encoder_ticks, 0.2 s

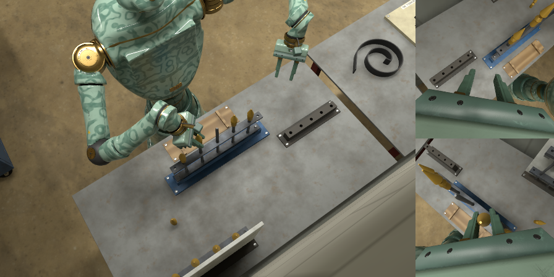R joints 66 29 -47 119 107 -121 63, 458 -70 273, 32 37 -87, 77 -64 1, 23. L joints 101 84 -85 121 126 -83 10, 420 323 289, 32 -37 -87, -77 -64 -1, 42. Torso joints 387. Base. Camera 868 -253 1394, -33 17 -93, 55 83 -4
2795,2377,1510,3403,3260,666,2768,23,3193,3007,1079,3426,3484,1105,2165,42,387,0,0,2048

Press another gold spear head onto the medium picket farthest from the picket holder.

2758,2379,1511,3409,3219,683,2744,13,3193,3008,1080,3426,3484,1105,2164,42,387,0,0,2048
